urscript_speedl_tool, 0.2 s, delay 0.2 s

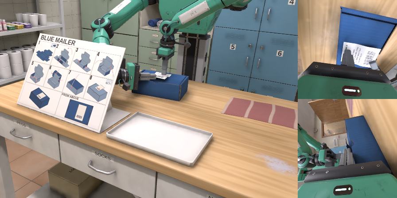R 35 379 1167, 95 7 31, -7 100 -2, 0. L 89 381 1246, -5 100 2, -36 0 -93, 0. Base. Camera 468, 2 39 92, 100 -4 0

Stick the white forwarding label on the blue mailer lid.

speedl(in_tool([-0.002, -0.024, -0.006, 0.00, 0.00, 0.00]), a=5) # right
rq_move(233) # right
speedl(in_tool([0.000, 0.000, 0.000, 0.00, 0.00, 0.00]), a=5) # left
rq_move(255) # left
set_base([0.000, 0.000, 0.00])
